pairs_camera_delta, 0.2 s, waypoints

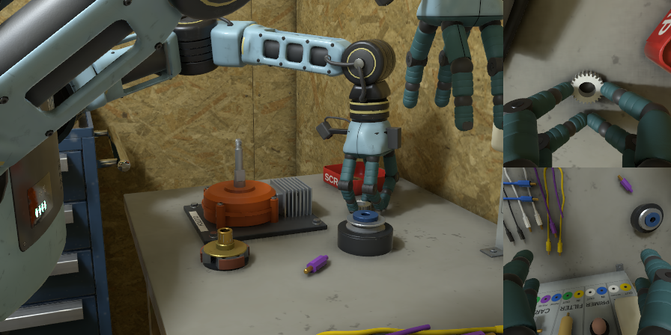R 203 -64 592, 2 97 26, -11 -25 96, 112, tips 19 -66 131, 19 66 131, -19 66 131, -19 -66 131. L 188 56 924, 6 97 23, 61 -21 77, 27, tips 19 21 130, 19 -22 130, -19 -6 126, -19 7 126. Base. Camera 313, -2 -97 -26

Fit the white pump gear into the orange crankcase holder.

R: position x=+0 y=+0 z=+0 | L: position x=-6 y=-18 z=-8 rotation rx=-0.1 ry=+0.5 rz=+0.2 grip=-15 thumb thumb_x=+0 thumb_y=-13 thumb_z=-4 index index_x=+0 index_y=+22 index_z=-8 middle middle_x=+0 middle_y=+5 middle_z=-3 ring ring_x=+0 ring_y=-5 ring_z=-3 | base forward=+0 left=+0 turn_left=+0.0
